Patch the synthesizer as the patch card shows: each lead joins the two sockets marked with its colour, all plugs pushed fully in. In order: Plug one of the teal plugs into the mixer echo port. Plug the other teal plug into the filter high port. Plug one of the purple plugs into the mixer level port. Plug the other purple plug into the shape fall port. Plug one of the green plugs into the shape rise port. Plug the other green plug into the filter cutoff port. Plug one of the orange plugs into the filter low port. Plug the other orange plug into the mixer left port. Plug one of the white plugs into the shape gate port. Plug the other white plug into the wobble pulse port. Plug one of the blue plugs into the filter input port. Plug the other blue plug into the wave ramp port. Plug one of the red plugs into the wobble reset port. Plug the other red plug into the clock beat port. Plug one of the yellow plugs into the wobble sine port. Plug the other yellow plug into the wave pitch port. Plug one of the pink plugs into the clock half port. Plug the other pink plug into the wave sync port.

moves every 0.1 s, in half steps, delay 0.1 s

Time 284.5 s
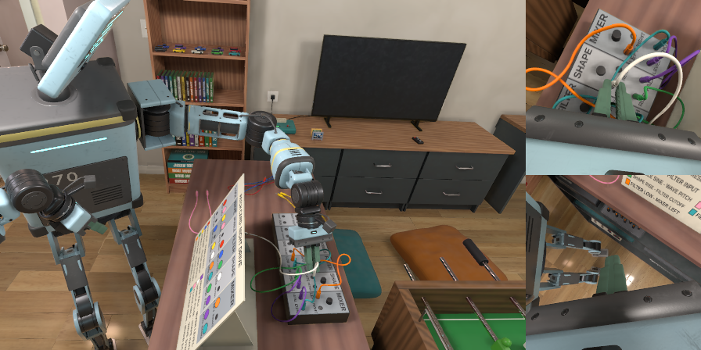C534 R407654400533585541578500438000e328621332 L546681397515586452405500470009e504619492

L499490504
L500490502
hold
hold
hold
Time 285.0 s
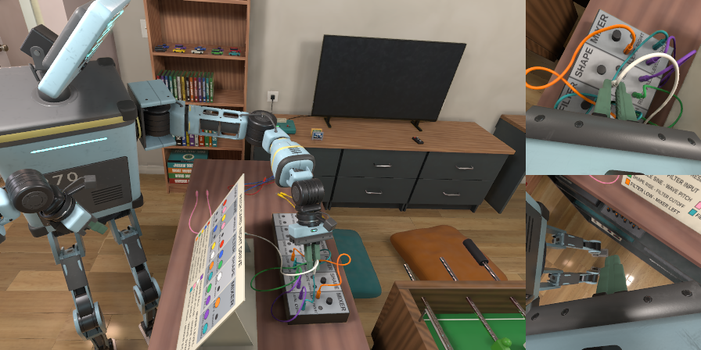C534 R408654400533585541578500438000e328621332 L546680398515587453405500470009e504618492

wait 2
L500504500
L502508502
L500512502
L500512502
L500514502
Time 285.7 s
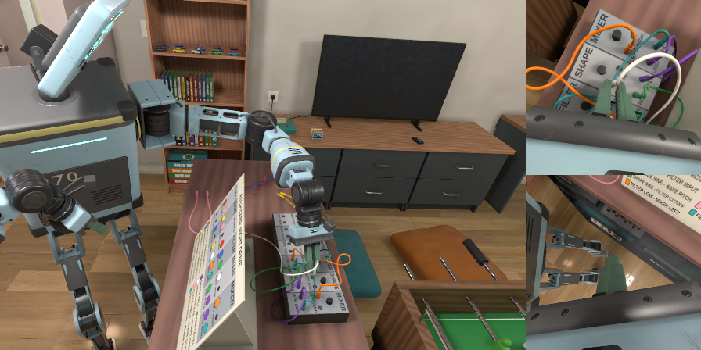C534 R407654400533585541578500438000e328621332 L546680398515587453405500470009e504619492

L500516502
L499518504
L499522504
L502502500
L502502502
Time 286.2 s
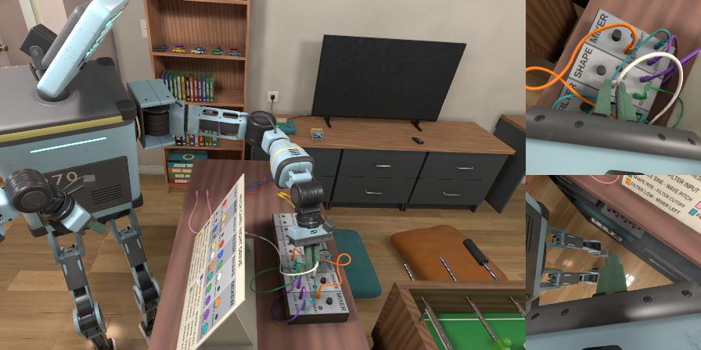C534 R407654400533585541578500438000e328621332 L546681398516586452405500470009e504619492

hold
hold
hold
hold
L500508502
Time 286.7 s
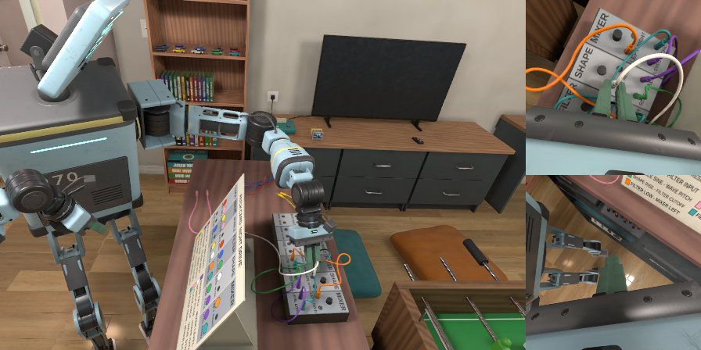C534 R407654400533585541578500438000e328621332 L546681398515587453405500470009e504619492

L499510504
hold
hold
L499498504
L497490503
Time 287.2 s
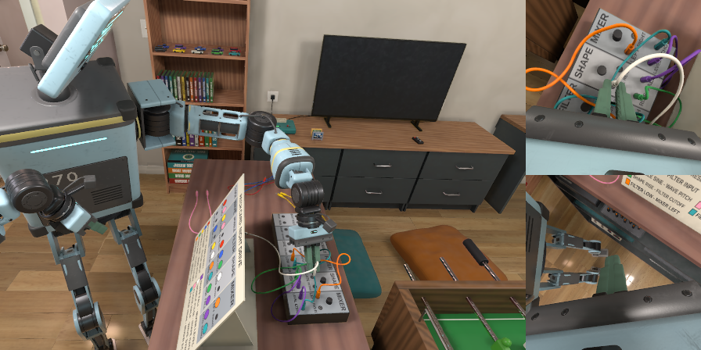C534 R407654400533585541578500438000e328621332 L546681398515586452405500470009e504619492

L500490502502498502500
hold
L500498500500500500500
hold
hold
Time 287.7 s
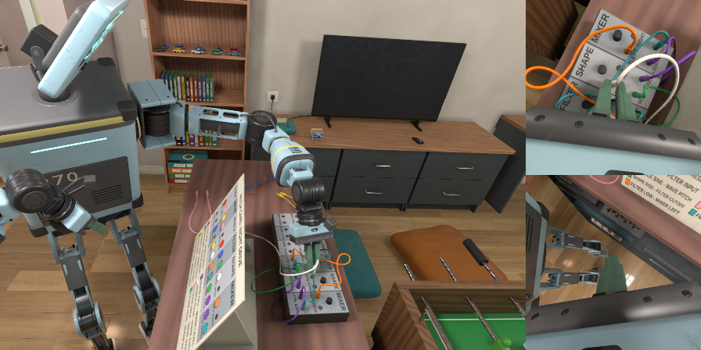C534 R408654400533585541578500438000e328621332 L546679398515587453405500469009e504619492

L498502500
L498506498
L498510498500500498500
L498512500
L500512500
L500514502
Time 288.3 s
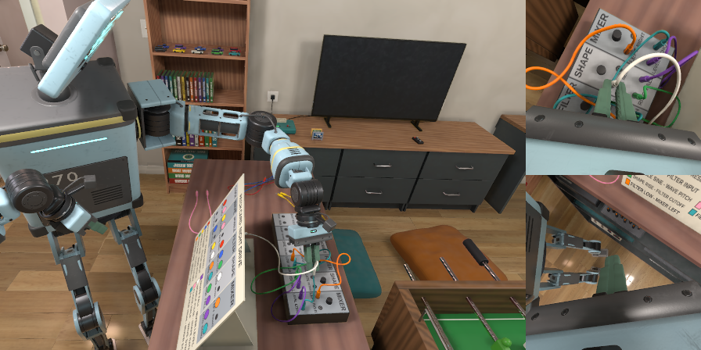C534 R407654400533585541578500438000e328621332 L546680398516587453405501469009e504619492

L500516502
L500518502
L500524502
L500502502
hold
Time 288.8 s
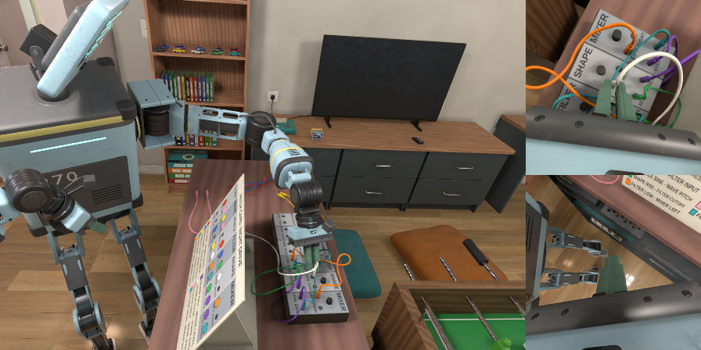C534 R407654400533585541578500438000e328621332 L546681397516586452405501469009e504619492

L502502500
L500502500500500500500
hold
hold
L500506502
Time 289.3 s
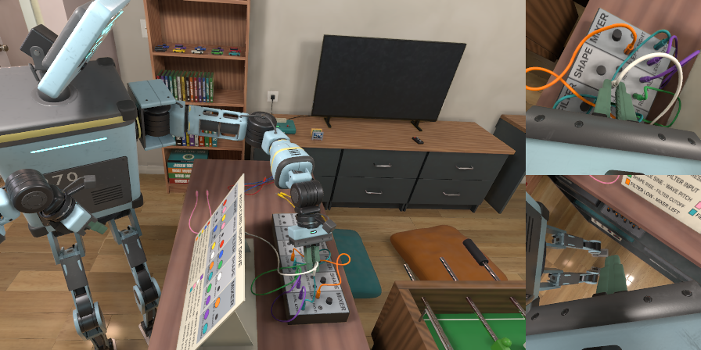C534 R407654400533585541578500438000e328621332 L546681397516587453405501469009e504619492

L499508504
hold
L500508502
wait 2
L500498502502500502500
L500488502
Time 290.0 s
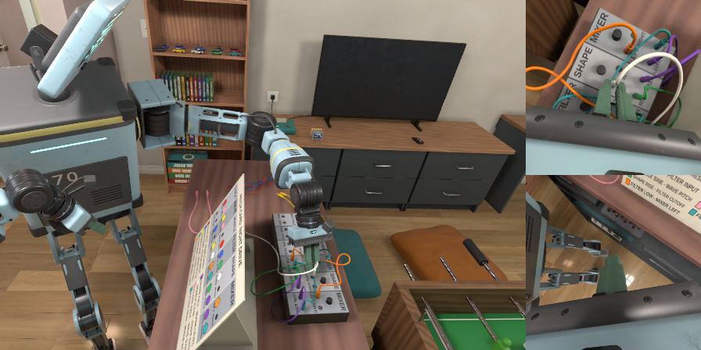C534 R407654400533585541578500438000e328621332 L546681398516587453405501469009e504619492

L500488502500500502500
hold
hold
L500500498
L500500498498500500500
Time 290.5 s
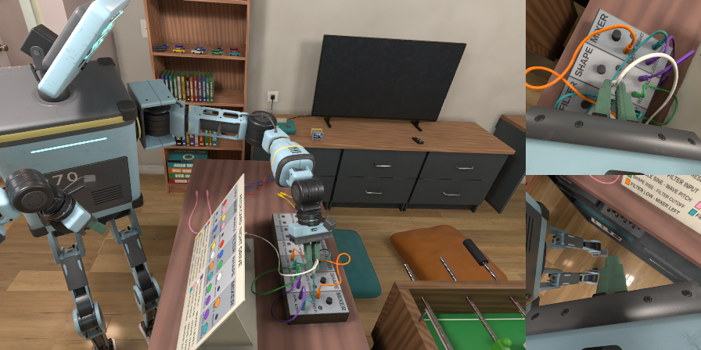C534 R407654400533585541578500438000e328621332 L546679398515587453405499469009e504619493

L500502500491500496500
L500504502481500492500
L499504504477500491500
L499506506481500494500
L499508506488500497500
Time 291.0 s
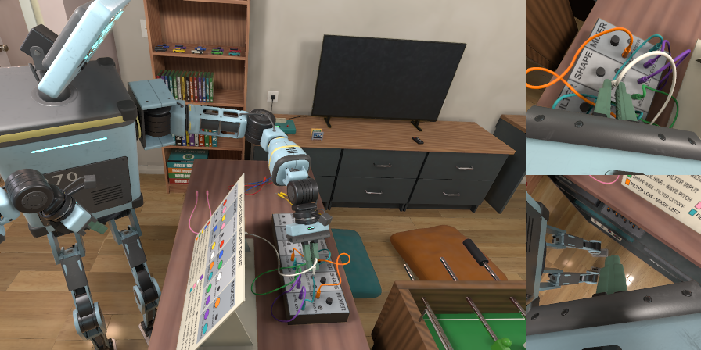C534 R407654400533585541578500438000e328621332 L546679398519579441405501469009e503620498

hold
hold
hold
L499504504517498506500
L500500500530498511500
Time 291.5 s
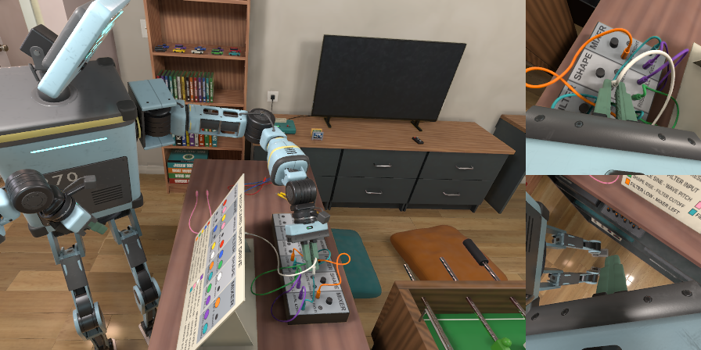C534 R407654400533585541578500438000e328621332 L546680398520577439405500470009e503620500

L498500498536500514500
L496502499534500512500
L498504500521500507500
L500506500
hold
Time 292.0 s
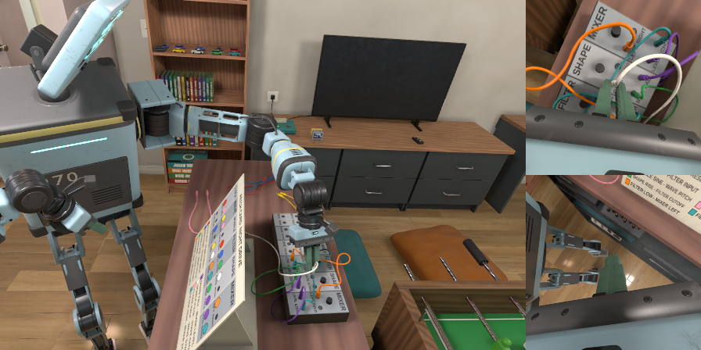C534 R407654400533585541578500438000e328621332 L545680398512591461405499469009e504619488

hold
hold
L500500498
L505502497500500498500
L513502495
L520500494
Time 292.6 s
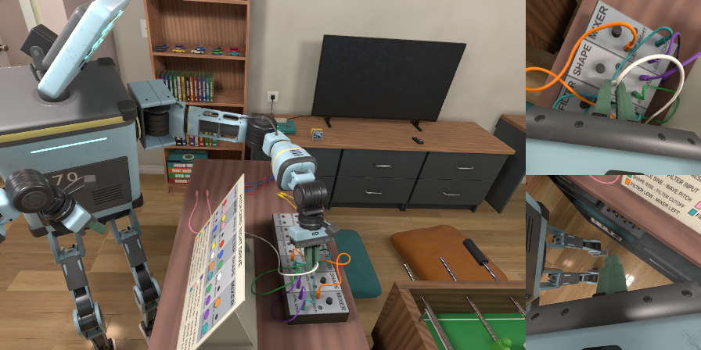C534 R407654400533585541578500438000e328621332 L546681397513591461405500469009e504619487

L524500493
L524500493
L515500495
L504498499
L491498502e503490507
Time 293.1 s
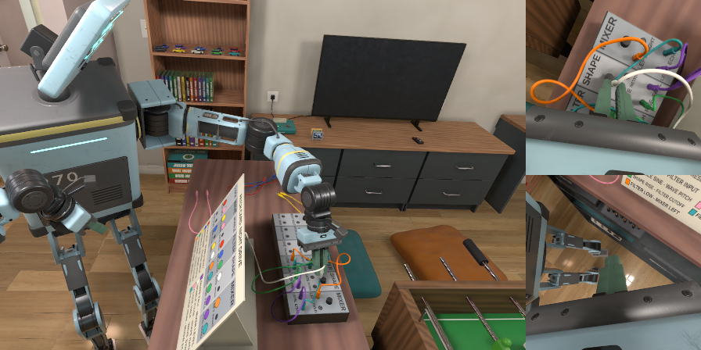C534 R407654400533585541578500438000e328621332 L551681396512591461405500470009e504620483

L478504505
L476500505
L481500504
L489500502
L498502502
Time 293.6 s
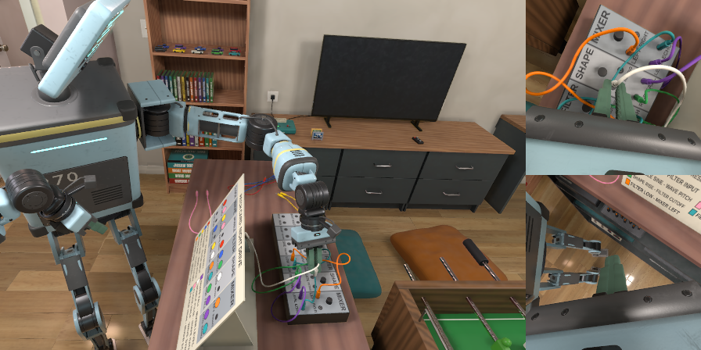C534 R407654400533585541578500438000e328621332 L546681397513591461405501469009e505619487

hold
L500500500
hold
L500504500498500500500
L500508502494500499500
L499508504492500498500
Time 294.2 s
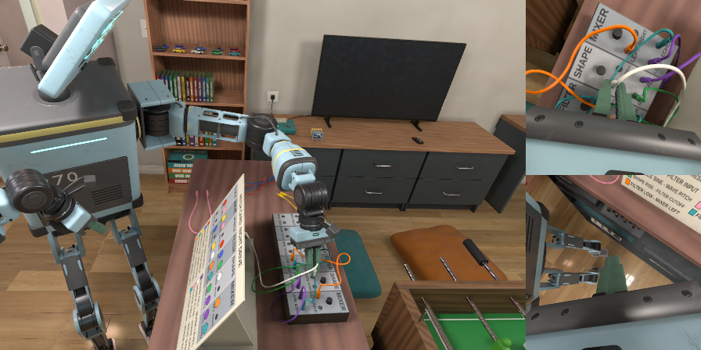C534 R407654400533585541578500438000e328621332 L546681397513591461405500469009e505619487

L499512504492500498500
L499516504494500499500
L499520504496500499500
L499524504
L502502500
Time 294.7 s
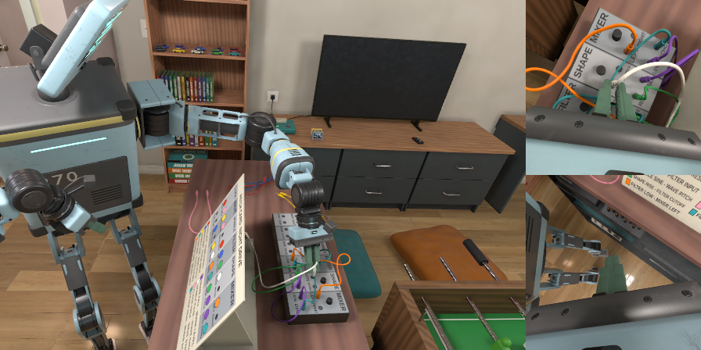C534 R407654400533585541578500438000e328621332 L546681397515587453405500469009e504620492

L500502500
hold
hold
L500502500
hold
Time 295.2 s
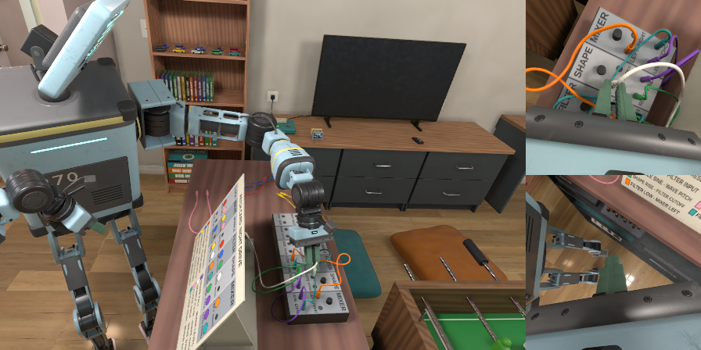C534 R407654400533585541578500438000e328621332 L546681397515587454405500469009e504620491

L500502502
L500506502
hold
hold
L500504498511500505500
L501502494521500507500
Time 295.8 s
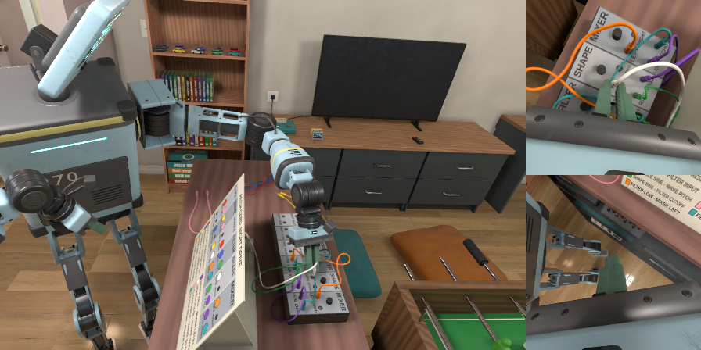C534 R407654400533585541578500438000e328621332 L546682398514589457405500469009e504620490

L499500494516500503500
hold
hold
L500500500492500500500
L500502500486500499500
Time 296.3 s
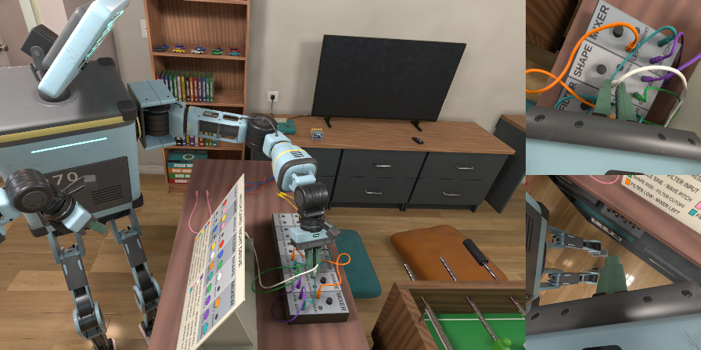C534 R408654400533585541578500438000e328621332 L546682397512592462405500469009e505619486

L500504502486500497500
L500506502487500495500
L500508502491500496500
L498512502494500499500
L498514502
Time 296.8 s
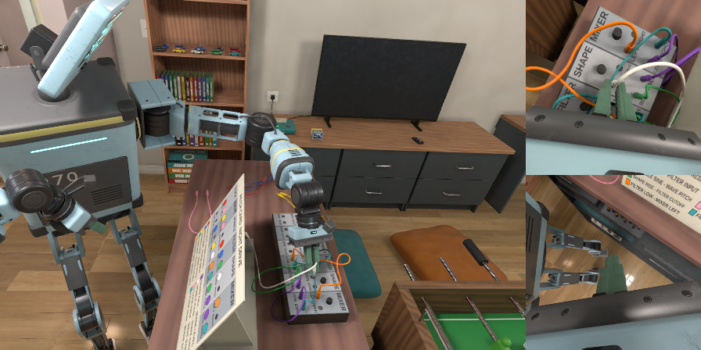C534 R407654400533585541578500438000e328621332 L546682398515586452405500470009e504620492

L498516502
hold
hold
L500512502508512502500
L500510500514524503500
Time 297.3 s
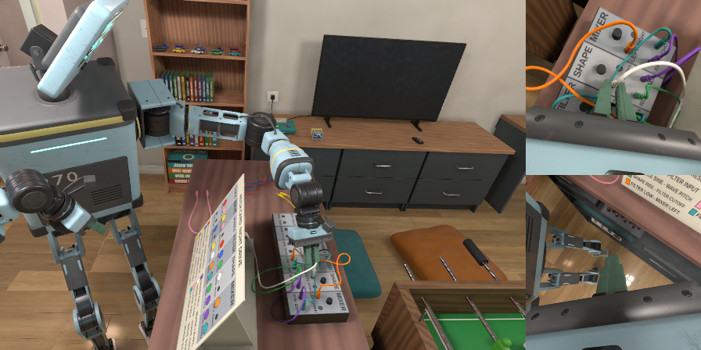C534 R407654400533585541578500438000e328621332 L546682398515586451404500471009e504620493

L500508500510530502500
L498510502504530501500
L500512502500526502500
L500514502498520502500
L500514502498512500500
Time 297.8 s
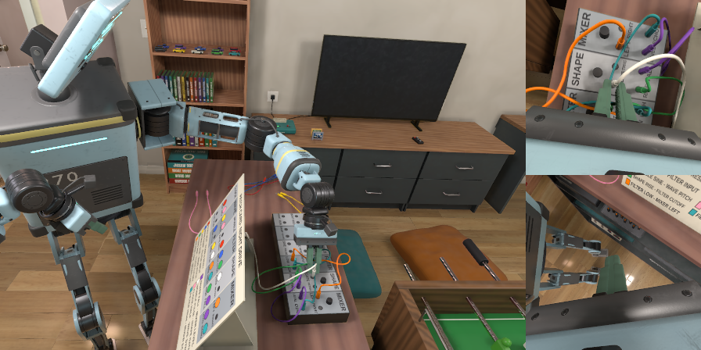C534 R407654400533585541578500438000e328621332 L546682398501587451400500497009e504622489

hold
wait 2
L498514502
L498516502504500501500
L498518502
L497520503
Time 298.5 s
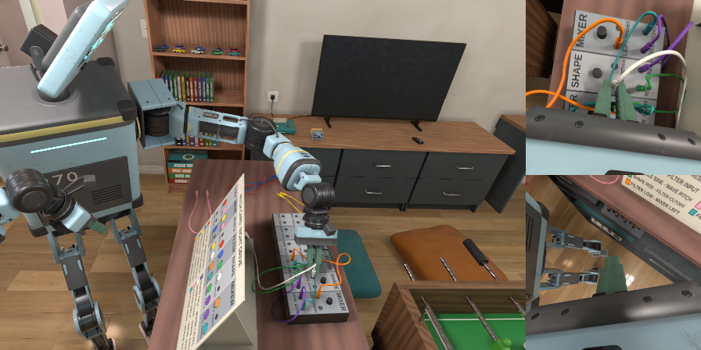C534 R407654400533585541578500438000e328621332 L546683398501587450400500498009e504622489

L499520504505502503500
hold
L498520502506500501500
hold
hold
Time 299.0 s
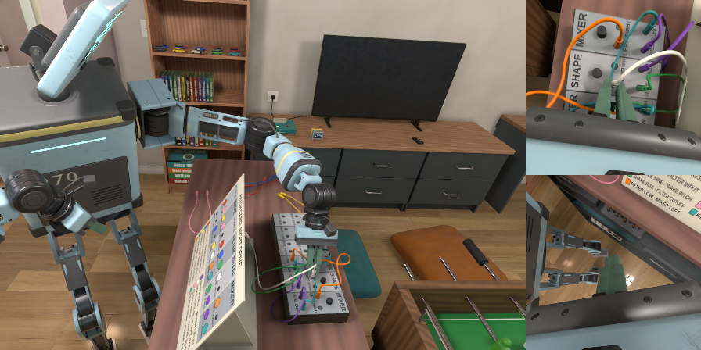C534 R407654400533585541578500438000e328621332 L546683398501587451400500499009e504622488

L497510503
L497504503503500503510
L497502503503502503508
hold
L500498500502500500500
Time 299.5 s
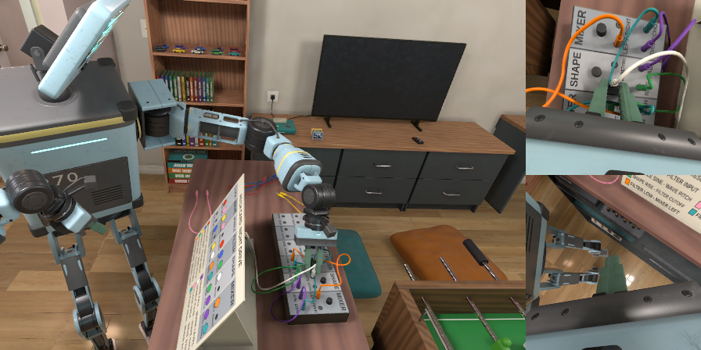C534 R408654400533585541578500438000e328621332 L546683398500588452400499499016e504622489

L500498500
L501488504504500501500
L502476509508500500500e503480497
L501460513515500499500
L499450512520500500500
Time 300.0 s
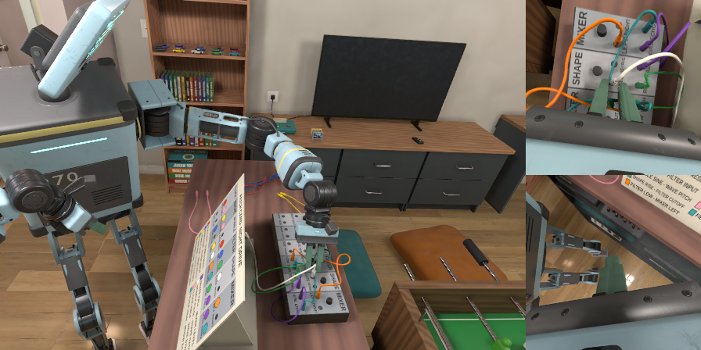C534 R408654400533585541578500438000e328621332 L546680399500589455400499499017e504620488

L498448498526504502500
L500452482533508501500
L498458471533510499500
L497468467529508498500
L500478471523506499500
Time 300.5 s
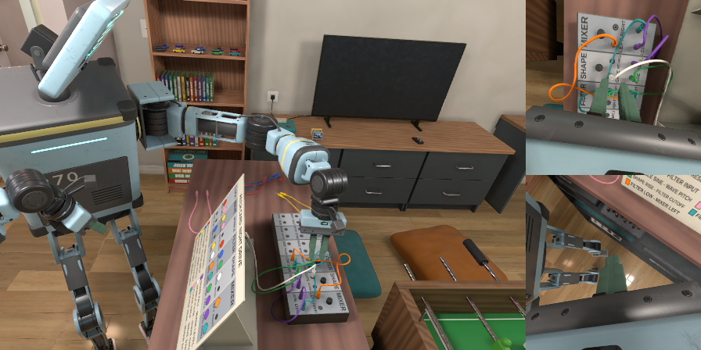C534 R408654400533585541578500438000e328621332 L546666396498598482400499504017e503612468

L500484480516506500500
L500492492
L500498498502500498500
hold
hold
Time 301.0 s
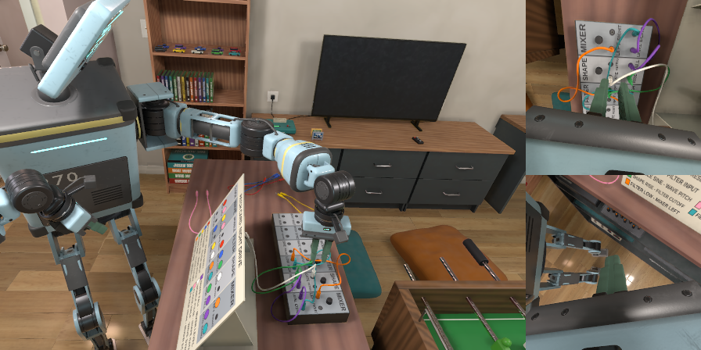C534 R408654400533585541578500438000e328621332 L546663392498600492400499507017e501610459

L501508506496496499500
L501516515490492500500
L501528523484490498500
L501536525482490500500
L501546515485492501500
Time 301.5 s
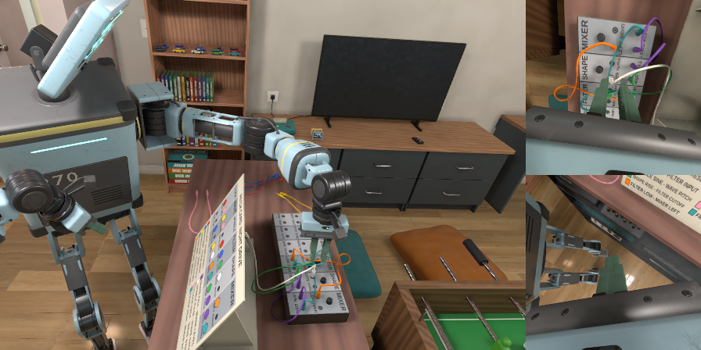C534 R408654400533585541578500438000e328621332 L546668396500599483400500501017e504614472

L500552500487496501500e501518523
L499552496
L501546496496500499500
L500540498
L500526498
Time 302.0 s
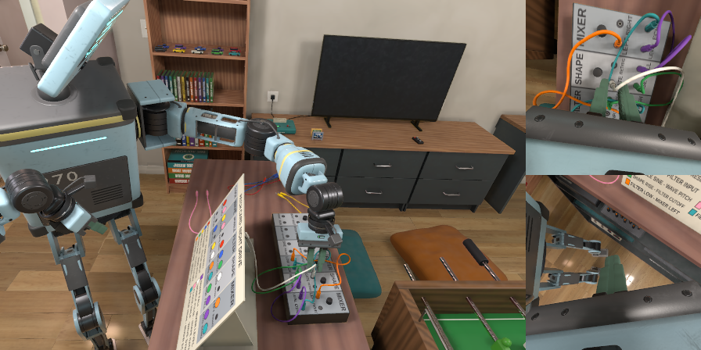C534 R407654400532585541578500438000e328621332 L546681396500597475400500498017e504619474

hold
L500504500
L500500500
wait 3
L500500502500500500483
hold
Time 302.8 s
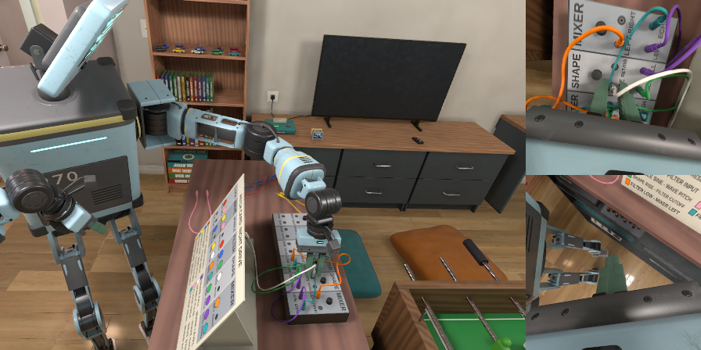C534 R407654400533585541578500438000e328621332 L546683396500597475400500498017e504619474

hold
hold
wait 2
L500506500
L500512502
L500516502
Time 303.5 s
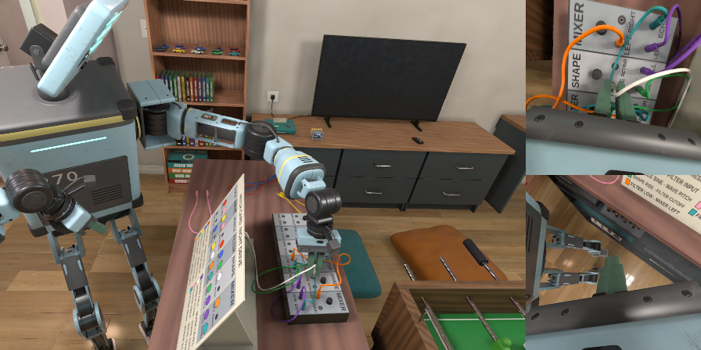C534 R407654400533585541578500438000e328621332 L546683396501597475400500498009e504620474

L500522502
L500522502504500501500
L500522502
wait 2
L500528502
L500534502
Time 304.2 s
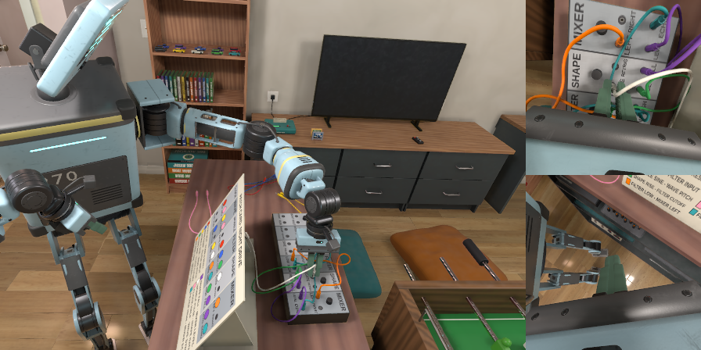C534 R407654400533585541578500438000e328621332 L546683396501597475400501498009e504620474

L500538502
L501542504
hold
hold
hold
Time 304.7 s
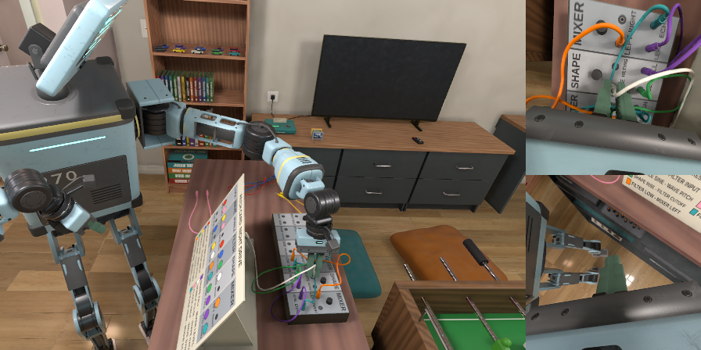C534 R407654400533585541578500438000e328621332 L546684396501596474400501498009e504620474

L500538502505514503500
L500538502505524503500
L500538502506506501500
L502538502506482501500
L502538502506468501500
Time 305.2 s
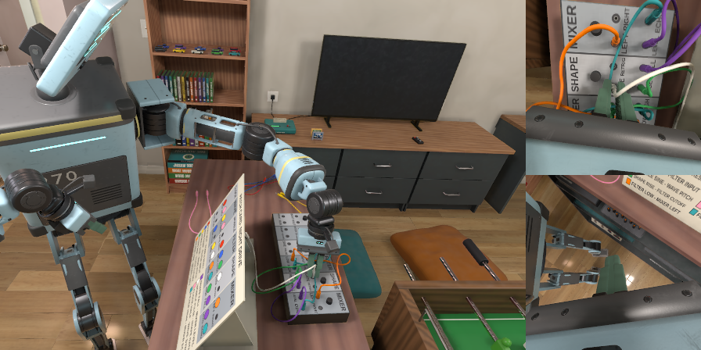C534 R407654400533585541578500438000e328621332 L546684396499597474400500506009e503621473

L502536502504464501500
L502536502504464501500e502502502
L502536502506466501500
L502534502506478501500
hold
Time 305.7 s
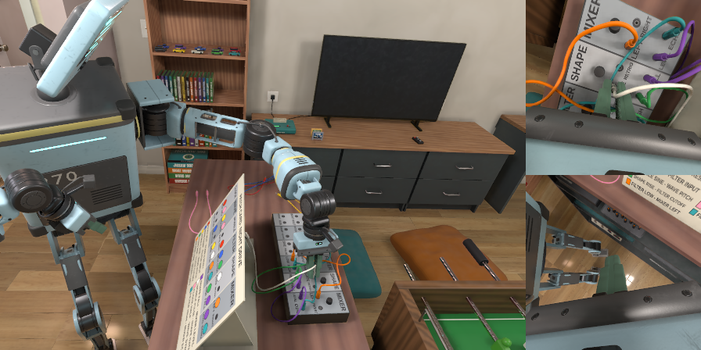C534 R407654400533585541578500438000e328621332 L546685396508597476404501473009e504620476

hold
L499534504
L499536504
L499538504
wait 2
L499526504505500503500
L499514504505500505510
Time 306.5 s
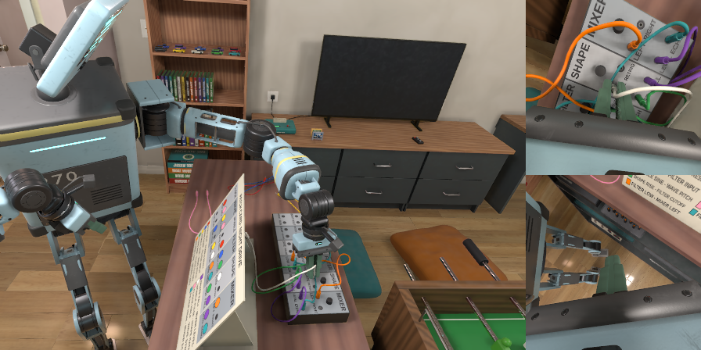C534 R407654400533585541578500438000e328621332 L546685396508597476404501471009e504620476

L499510504503500505508
hold
L500504500502500500500
L502502500
L502488502
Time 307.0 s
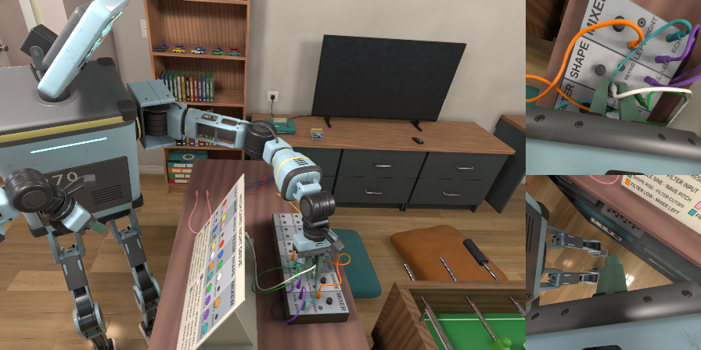C534 R407654400533585541578500438000e328621332 L546685397507597477404500471017e504620476

L499468504
L499444506
L495432511498498500500
L491434523494496499500
L491446533490494498500
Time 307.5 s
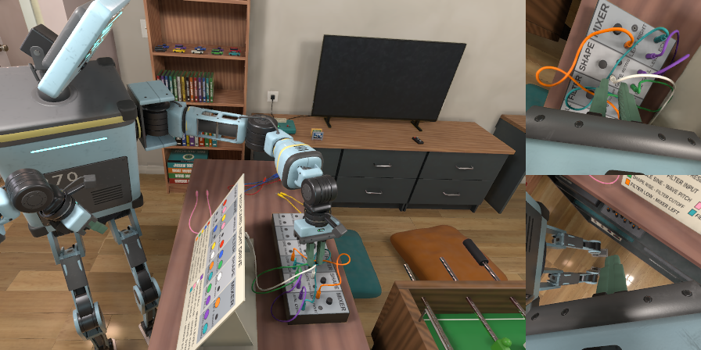C534 R407654400533585541578500438000e328621332 L546672399507597476405500470017e505616479

L491460533490492498500e500482557
L492476525492494498500
L495490513
L499500504
L500502500500500500500
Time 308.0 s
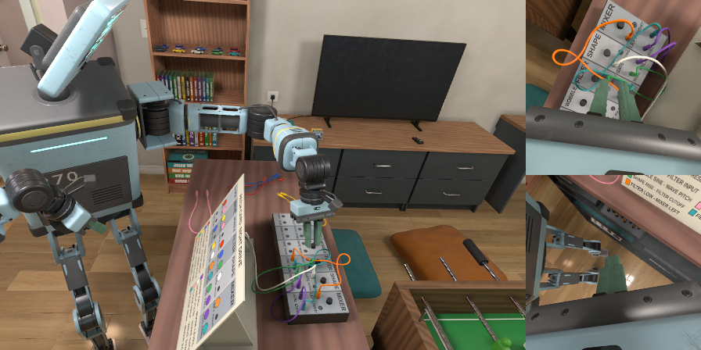C534 R407654400533585541578500438000e328621332 L544664405510595470406499466017e505612492

hold
L500502500
hold
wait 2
L500504498
hold
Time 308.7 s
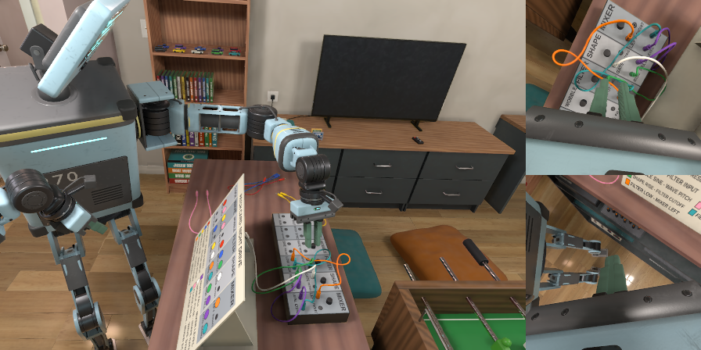C534 R407654400533585541578500438000e328621332 L544664405511595470406500466017e505612492

L500502500
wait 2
L492494517504500501523
L484488535508502502500
L474480554512504503500
L466476570515504505500
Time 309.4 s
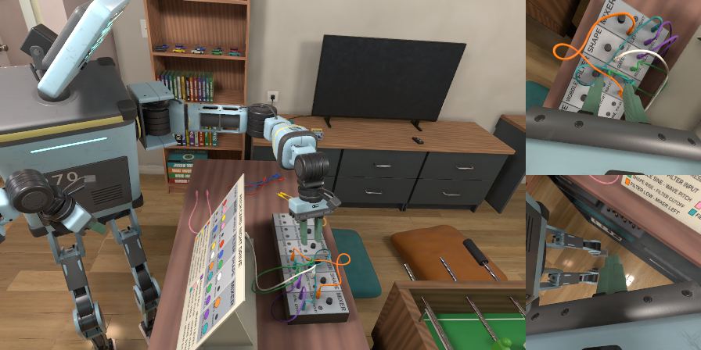C534 R408654400533585541578500438000e328621332 L542663409510596472406500466038e504612494

L459478581519504506500
L456488587523504509500
L454502588530502511500
L454516588534502512500
L457526581534502512500
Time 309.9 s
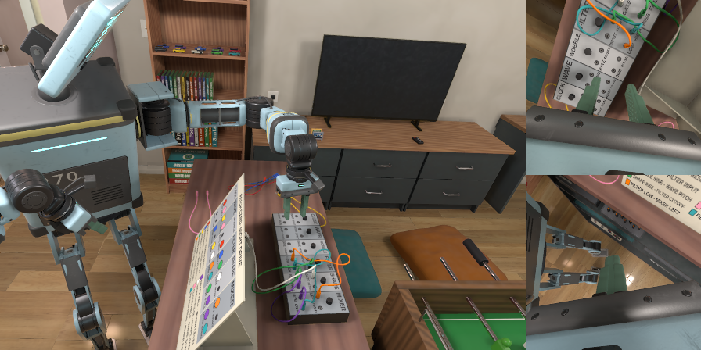C534 R407654400533585541578500438000e328621332 L531659430503600491405500470040e502610507

L464530570532500511500
L472526553527500508500
L479520538519500506500
L489512520511500505500
L497504505
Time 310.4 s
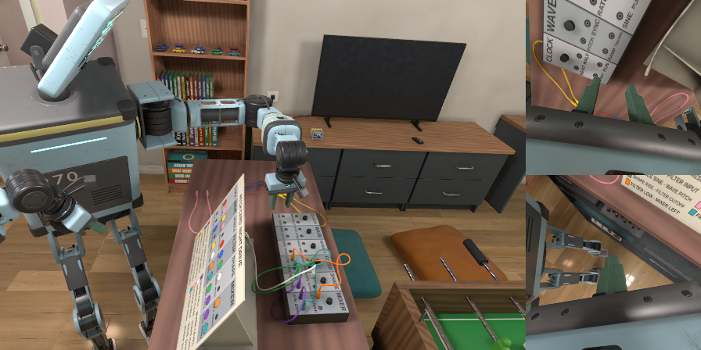C534 R407654400533585541578500438000e328621332 L522665447495598517404500470040e500611512

hold
hold
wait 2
L500498500
hold
hold
